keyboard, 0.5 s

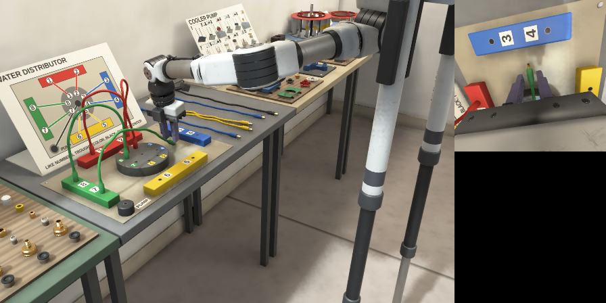R -182 597 1219, 7 99 12, 86 0 -51, 26. Base. Camera 641, -1 47 88, 100 2 0

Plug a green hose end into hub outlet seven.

> f8 x26
